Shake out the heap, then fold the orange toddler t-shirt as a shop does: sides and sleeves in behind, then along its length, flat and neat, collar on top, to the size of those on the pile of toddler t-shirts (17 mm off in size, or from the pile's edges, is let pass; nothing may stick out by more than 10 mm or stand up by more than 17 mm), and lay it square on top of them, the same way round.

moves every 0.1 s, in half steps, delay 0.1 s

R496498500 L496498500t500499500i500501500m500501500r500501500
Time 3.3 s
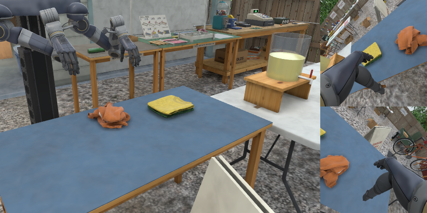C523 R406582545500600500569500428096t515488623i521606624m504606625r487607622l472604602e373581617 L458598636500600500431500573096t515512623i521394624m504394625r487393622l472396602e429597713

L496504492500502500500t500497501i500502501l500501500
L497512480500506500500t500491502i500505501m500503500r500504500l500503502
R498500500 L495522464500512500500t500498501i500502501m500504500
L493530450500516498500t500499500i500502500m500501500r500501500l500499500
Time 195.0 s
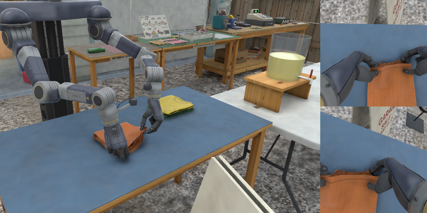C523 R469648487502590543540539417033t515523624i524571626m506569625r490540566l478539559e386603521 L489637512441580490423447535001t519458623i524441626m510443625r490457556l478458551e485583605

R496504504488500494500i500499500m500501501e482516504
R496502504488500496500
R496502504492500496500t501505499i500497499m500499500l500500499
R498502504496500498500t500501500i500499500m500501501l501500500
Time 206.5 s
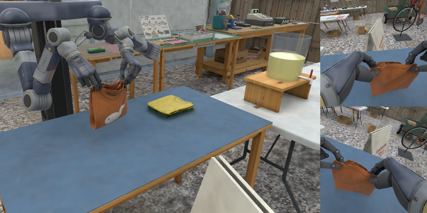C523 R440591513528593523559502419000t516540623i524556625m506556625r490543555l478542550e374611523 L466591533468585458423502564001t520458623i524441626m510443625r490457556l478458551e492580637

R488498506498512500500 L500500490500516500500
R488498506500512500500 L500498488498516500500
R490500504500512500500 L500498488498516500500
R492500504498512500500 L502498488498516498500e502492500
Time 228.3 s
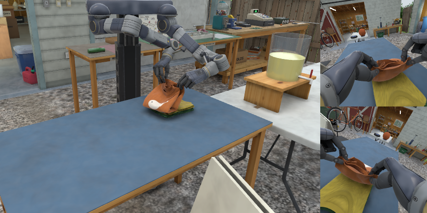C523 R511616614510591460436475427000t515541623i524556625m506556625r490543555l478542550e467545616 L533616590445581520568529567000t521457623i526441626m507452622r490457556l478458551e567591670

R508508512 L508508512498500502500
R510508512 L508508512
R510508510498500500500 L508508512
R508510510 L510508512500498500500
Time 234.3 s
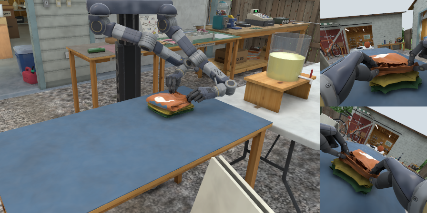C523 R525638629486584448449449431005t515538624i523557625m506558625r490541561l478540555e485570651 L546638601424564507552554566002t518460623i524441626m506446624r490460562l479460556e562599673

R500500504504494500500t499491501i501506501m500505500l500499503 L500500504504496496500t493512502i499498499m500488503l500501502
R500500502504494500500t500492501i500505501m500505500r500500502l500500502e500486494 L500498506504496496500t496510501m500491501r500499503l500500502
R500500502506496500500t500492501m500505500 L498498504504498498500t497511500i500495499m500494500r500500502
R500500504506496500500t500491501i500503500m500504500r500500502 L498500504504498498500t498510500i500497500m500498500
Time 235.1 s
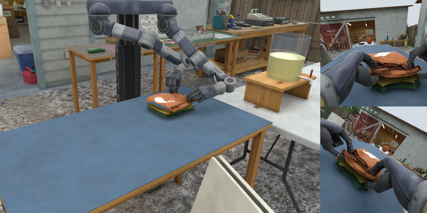C523 R526639630489587452455453424027t515524625i524566626m506566625r490541566l479540559e485567648 L547638602426566508550548572025t515474623i523434626m506434625r490460566l478460559e563601679

R508498510504494500500 L508500512506498494500l501501501
R512498512506490500500m500501500 L512500514508496492500i500499500
R512498514508490498500 L512500516508496492500
R512498514508490498500i500501500 L512500516508496492500t499504501m500499500
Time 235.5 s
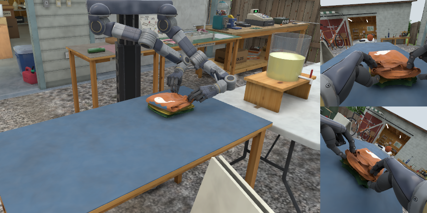C523 R529639633493590457460457419025t515527625i524566626m506567625r490540566l479539560e485565648 L550639605429570510551541576030t514478624i523433626m506433625r490460566l479461560e565602682

R514498514508490498500 L514498516508496492500t499500501e516492518
R514496516508492498500 L514496516506498492500t501496500i500499500e518488516
R512496516508494498500 L514494516504500492500t501495500e514490512
R512496516508492496500t500499500i500501500m500501500 L512494516506500492500
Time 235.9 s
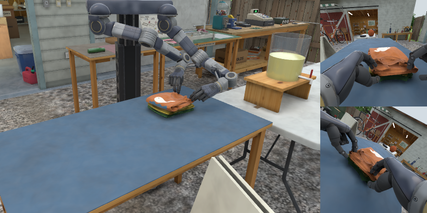C523 R532638636496592461465462414026t515527625i524567626m506567625r490540566l479539560e485564648 L553639608433573512552535578028t514476625i523433626m506433626r490460566l479461560e568601687

R512496514508492496500 L512494514506500492500
R508494510506494496500 L510494512506500492500
R506494508504496496500 L508492512504500494500
R504492506504498496500 L508490510504500494500m500499500
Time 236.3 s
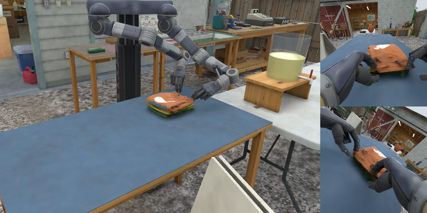C523 R535638639500594466468467411027t515526625i524568626m506568625r490540566l479539560e485562647 L556638611436576515553529580027t515474625i523432626m506432626r490460566l479461560e569600689

R500492506504498496500 L508488510504500494500
R500490506504500496500 L508488508502500494500
R500488508502500496500 L508486508502500496500
R498486508502498496500t500499500m500501500 L508484508504500496500t500501500i500499500
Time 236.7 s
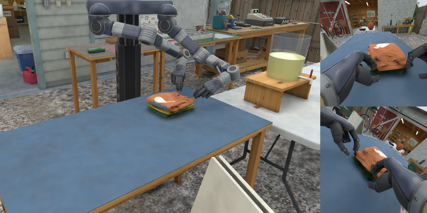C523 R536636640503595468468471410027t515526625i524568626m506568625r490540566l479539560e485560645 L559635613439578517554524581027t515474625i523432626m506432626r490460566l479461560e571598691

R498484506504498496500 L508480506504500494500
R498484506504500496500e500480496 L508478506504500494500
R496482508504500496500e500482496 L508478504504500494500e514480500
R496480508502498496500i500501500 L506476504504502496500m500499500e518476500
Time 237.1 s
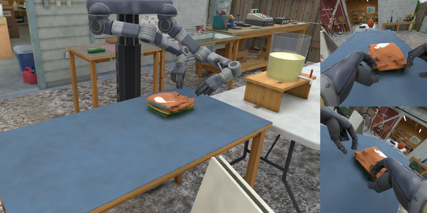C523 R536632642506595471468474409029t515525625i524568626m506569625r490540566l479539560e485556643 L561631614443580520555519581029t515475625i524431626m506432626r490460566l479461560e573595691

R494480508502498496500 L506474502504500496500
R496478506504500496500 L506474502502500494500
R494478506504500496500 L504474500502500494500
R494480506 L502474500504500496500e514476496
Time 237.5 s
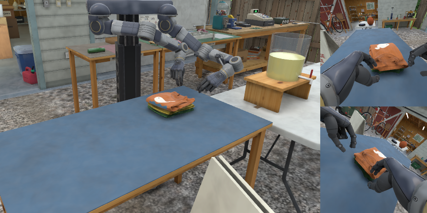C523 R535628643509596474468478408029t515525625i524569626m506569625r490540566l479539560e484553640 L563626614446581522556515582029t515475625i524431626m506431626r490460566l479461560e575592692

R494484504502500498500 L502480500e514476498
R496490504 L502486500500500498500e510482498
hold
hold
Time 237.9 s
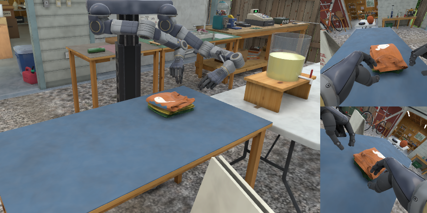C523 R535626644510596474468479408029t515525625i524569626m506569625r490540566l479539560e483552639 L564623614447582523556514582029t515475625i524431626m506431626r490460566l479461560e578588692

hold
R490492500500494500500 L496496502498500500500
R484484498500488498500 L494496504496500500500
R478476493498482498500 L492494506492502498500
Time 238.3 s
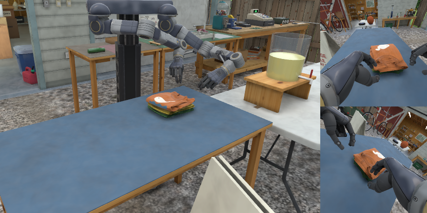C523 R534624643512596475472479406029t515525625i524569626m506569625r490540566l479539560e482550637 L564623614447582522556515581029t515475625i524431626m506431626r490460566l479461560e578589693

R470472491498478500500 L492494508490502498500
R466468489498476500500e477460465 L492494510488502498500
R466470489498476498500 L490496510488502498500
R466472487498476498500 L490496510488502500500
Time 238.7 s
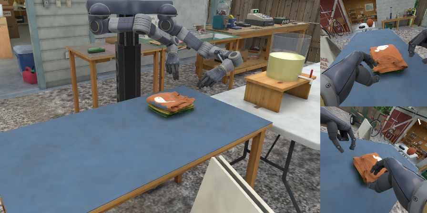C523 R527617641518595476491477403029t515525625i524569626m506569625r490540566l479539560e477542628 L562622615449585515558522579029t515475625i524431626m506431626r490460566l479461560e577591697

R466472485498476500500 L490496508488502500500m500501500
R466474485498474500500 L488496508490502498500
R466476483498474498500e461462467 L488498508490502498500
R466478481498476498500e457462467 L490498510488500498500
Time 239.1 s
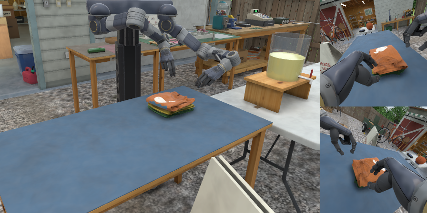C523 R521612637522595478508476403029t515525625i524569626m506569625r490540566l479539560e468534620 L560622616450586509559527576029t515475625i524431626m506431626r490460566l479461560e575594700

R467480479498476500500 L488498510488502500500
R469484479498474500500e447482461 L488498510488502500500
R469486477498474498500t500499500i500501500m500501500e443494459 L488498508488502498500
R469490475498476500500e441492460 L488498508490500498500
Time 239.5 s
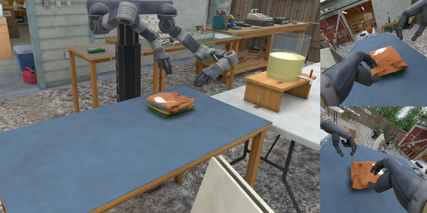C523 R514609632527595482526474407029t515525625i524569626m506569625r490540566l479539560e457529612 L558622618451587501560533573029t515475625i524431626m506432626r490460566l479461560e573597704

R469492473496476502500t500498500m500501500e437494460 L488498510490500500500
R467494471496476502500m500501500e429502460 L486502510488500502500
R467494471496476502500i500501500m500501500e421504462 L484504508488498502500
R465494467494474502500m500501500e417494470 L482504506490498502500
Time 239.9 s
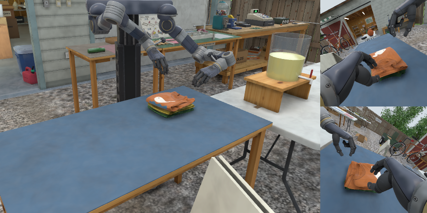C523 R508607626528595484544473414032t515523625i524570626m506570625r490540566l479539560e441529603 L556622619450587494559539570029t515475625i524431626m506432626r490460566l479461560e570601708

R463494465494474502500t500499500i500502500m500502500e407492474 L480504505490498502500t500499500i500501500
R463494465496476504500m500501500e401500477 L478506505490498502500
R465494465496476502500t500498500i500502500m500501500e396502485 L478506505490498502500
R465496463494476502500m500501500e398494495 L478506503488496502500
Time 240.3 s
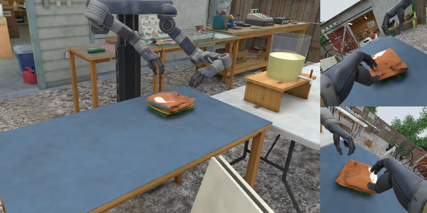C523 R499606617529595486562470427035t514522625i524572626m506572625r490540566l479539560e420527598 L551624620449585485557546568027t515474625i523432626m506432626r490460566l479461560e565606711

R465498467494478502500e404496502 L480506503490496502500
R478496481498486502500e430514500 L486502504494500500500
Re462532493
R500500500500500500500i500499500e478540489 L500500500500500500500
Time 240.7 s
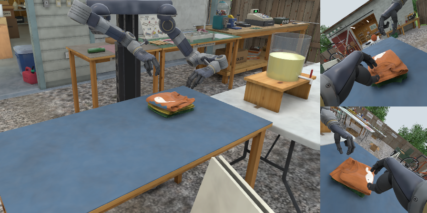C523 R496606613529595487568470433037t514521625i524573626m506573625r490540566l479539560e405530598 L548624620449584481557549566027t515474625i523432626m506432626r490460566l479461560e562609713

R492500490498494500500t501499500i500501500m500501500e458532497 L496502502498498502500
R479498475496484502500e432508512 L486506502492498502500
R477496479496484502500e438500514 L482504502492500500500
R484498492498492500500e460518507
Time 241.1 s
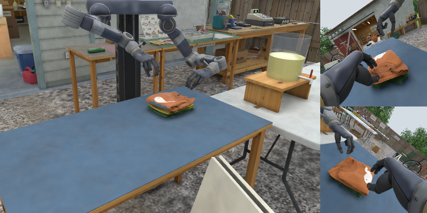C523 R493606609529595487574469440038t515520625i524574626m506574625r490540566l479539560e394534599 L547626620449583478556552565027t515474625i523432626m506432626r490460566l479461560e559611714

Re476534499
R498500496500496500500t500499500e474534501 L498502502498498500500
R488498484498488502500e458514513 L492504504494498502500
R475498473496480502500t500498500i500501500m500501500e445486527 L484506504492498502500m500501500
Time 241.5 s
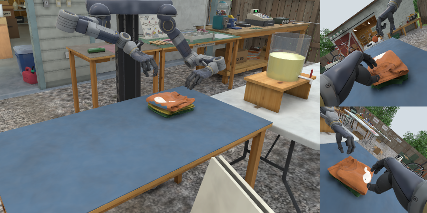C523 R491606607529595488579469446039t515520625i524574626m506574625r490540566l479539560e387539600 L546626620448582475555554563027t515474625i523432626m506432626r490460566l479461560e557612715

R473500471492476498500e447478531 L482506504492498502500
R475502473492476496500t500498500i500502500m500502500e453486529 L482506502492498502500
R479504471492478496500 L484506502492498502500
R481508470490476494500m500502500 L486508502494498502500
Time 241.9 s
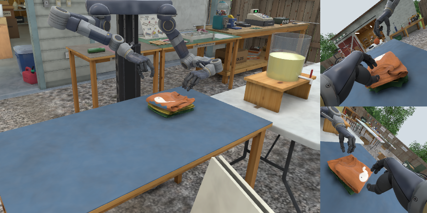C523 R486606601533594488585465461042t515518625i524576626m506576626r490540566l479539560e376536607 L542628620448580469553558561027t515474625i523432626m506432626r490460566l479461560e552615716

R483512470490476494500t500499500 L486508502494498502500
R483512470490478494500t500498500i500502500m500502500 L486508502494498502500e486508506
R487514470490478494500m500501500 L486508502494498502500
R489518470492476494500t500498500m500501500 L486508502494498502500
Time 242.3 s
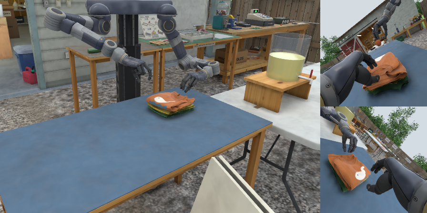C523 R483609593539591487589459480046t515517625i524577626m507577626r490540566l479539560e370539610 L539630619447577465551562559027t515474625i523432626m506432626r490460566l479461560e548618717

R491520470492476494500 L486510502494498502500
R491520470490478496500t500498500i500501500m500502500 L488510500494500502500
R493520474490480496500 L490508500494500502500
R495516478492482496500i500502500 L490506502494498502500
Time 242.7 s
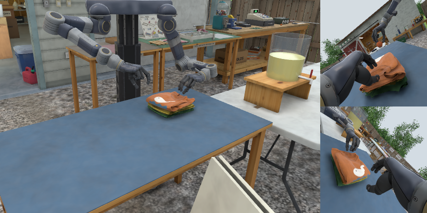C523 R482614586545589488589455498049t515515625i524578626m507579626r490540566l479539560e370544609 L537632619446575461550565557027t515474625i523432626m506432626r490460566l479461560e543620717

R496512484494486496500 L492504502496498502500
R498508492498492498500 L496502502
R498504498498496500500
R500500500
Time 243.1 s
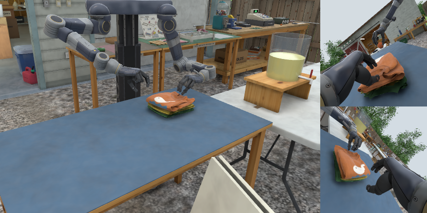C523 R481616584547587489588453506050t515514625i524580626m507579626r490540566l479539560e370547608 L536633619446574459549567556027t515474625i523432626m506432626r490460566l479461560e541621718

hold
R500498502
hold
hold
R500498502 L500500502
R502498502
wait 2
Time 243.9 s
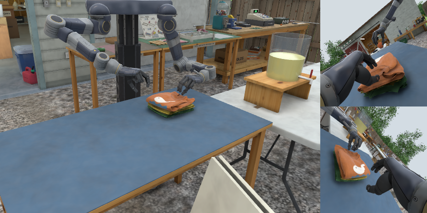C523 R482616584547587489588453506050t515514625i524580626m507579626r490540566l479539560e371547608 L536633619446574459549567556027t515474625i523432626m506432626r490460566l479461560e541621718

L498500500
L496504498
L496508494
L494510494i500499500m500499500
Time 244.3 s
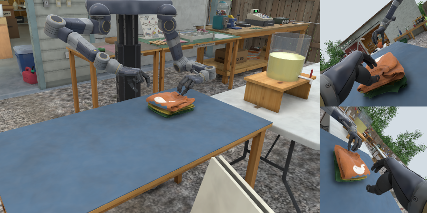C523 R482616584547587489588453506050t515514625i524580626m507579626r490540566l479539560e371547608 L535634618446574459549567556027t515474625i523432626m506432626r490460566l479461560e541621717

L494510494
L492510494t500501500
L494512496
L494512498m500499500
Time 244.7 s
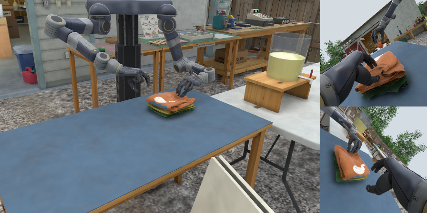C523 R482616584547587489588453506050t515514625i524580626m507579626r490540566l479539560e371547608 L534636616446574459549567556027t515474625i524431626m506432626r490460566l479461560e541621716

L496514498t500502500
L494516498
L494514498t500506501
L494514498t499509502
